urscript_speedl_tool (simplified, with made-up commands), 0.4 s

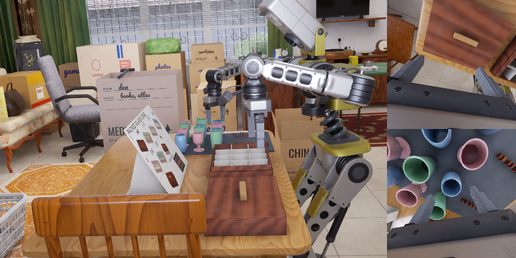R 77 465 1974, 0 100 0, 77 0 64, 76. L 159 342 1193, 0 100 0, -7 0 100, 110. Base. Camera 1354, -2 25 97, 100 6 0

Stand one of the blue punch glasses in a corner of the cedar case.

right: speedl(in_tool([0.001, 0.001, 0.024, 0.00, 0.00, 0.00]), a=5)
right: rq_move(79)
left: speedl(in_tool([0.000, 0.000, 0.000, 0.00, 0.00, 0.00]), a=5)
left: rq_move(0)
set_base([0.001, 0.000, 0.000])
